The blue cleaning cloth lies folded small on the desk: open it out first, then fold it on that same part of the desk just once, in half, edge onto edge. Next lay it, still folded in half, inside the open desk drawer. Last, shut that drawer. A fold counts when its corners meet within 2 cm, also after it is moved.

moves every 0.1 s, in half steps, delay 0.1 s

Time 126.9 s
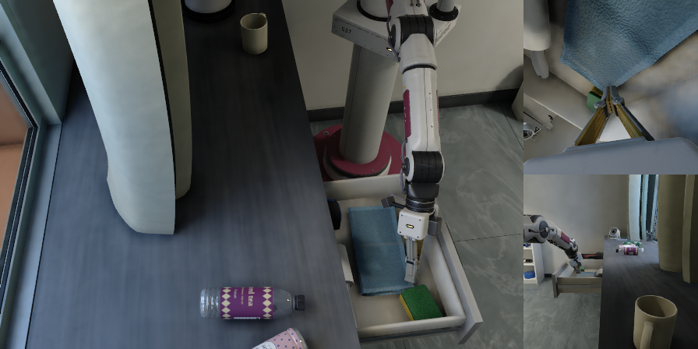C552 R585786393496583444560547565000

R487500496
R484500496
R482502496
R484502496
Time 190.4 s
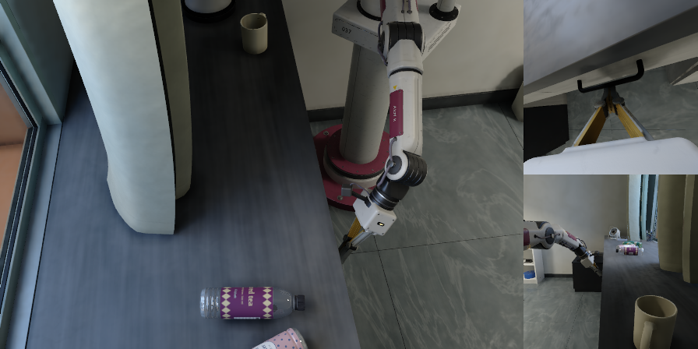C552 R543784406451579463487535593000

R480494500497502503513
R504484504
R532472510
R563456516500504503537
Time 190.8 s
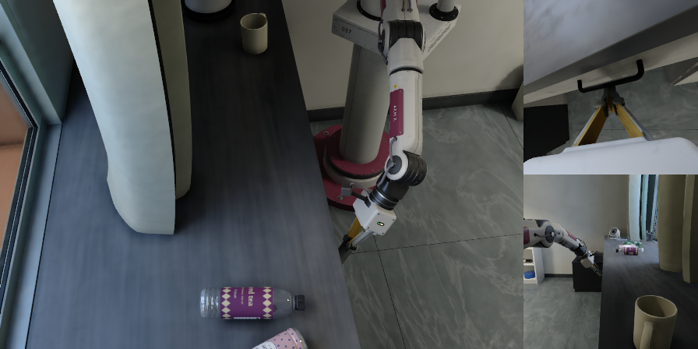C552 R543784406450579463487535593000

R587434521
R593422529501502501540
R576398538500500500536
R559382543500500500540
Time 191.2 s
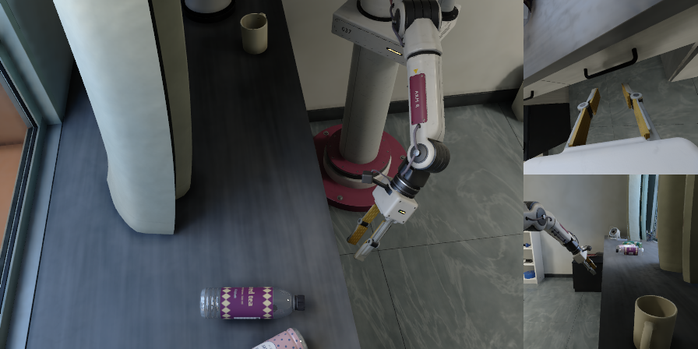C552 R555774409449578463488536593063

R545370546501500499535
R536366546501502499540
R533362546501502499535
R531372543
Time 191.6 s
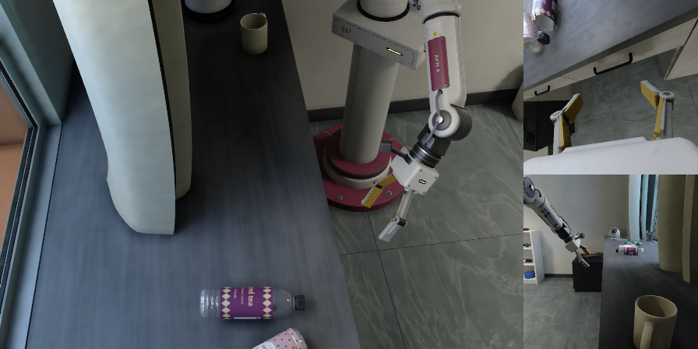C552 R563754416449578463488536592134

R521408533
R512450519
hold
hold
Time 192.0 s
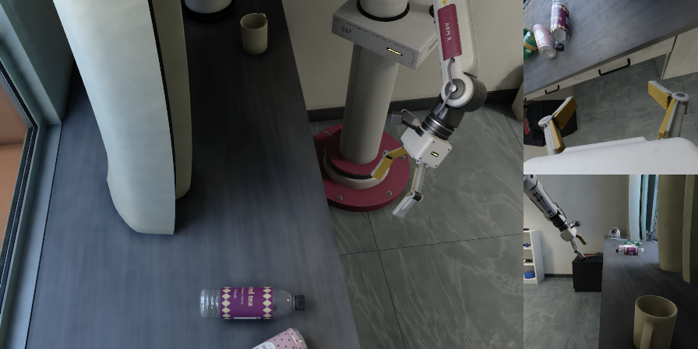C552 R566740421449578463488536592144

hold
hold
hold
hold
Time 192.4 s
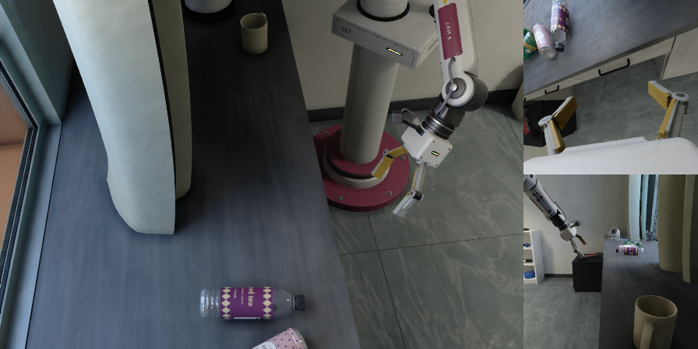C552 R566739421449578464488536593144

hold
hold
hold
hold
